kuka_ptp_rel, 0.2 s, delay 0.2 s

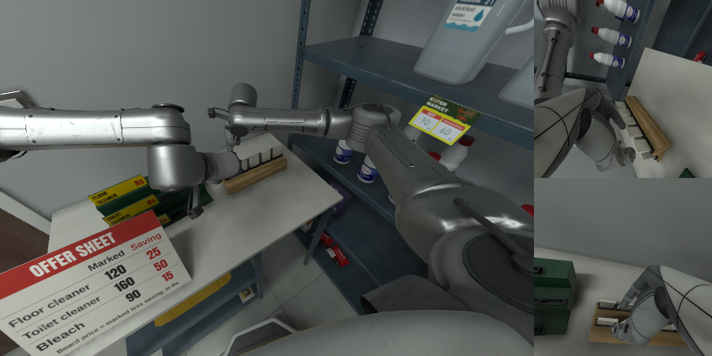R joints 70 43 -68 97 62 -72 81, 713 -73 191, -23 26 -94, 96 -8 -26, 14, tips 15 29 134, 16 72 135, 7 47 81, -11 43 72. L joints 90 44 -79 121 -133 59 -160, 538 -30 247, 58 14 -80, -19 98 3, 20, tips 14 -25 134, 17 -76 136, 7 -47 81, -11 -43 71. Torso joints 809. Base. Camera 132 -26 657, 64 -22 -73, -32 -95 0

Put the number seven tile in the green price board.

R: PTP_REL {A1 -2.25, A2 0.78, A3 -0.27, A4 1.04, A5 -3.67, A6 5.22, A7 -4.34}
R: GRIP(14.4)
L: GRIP(19.5)
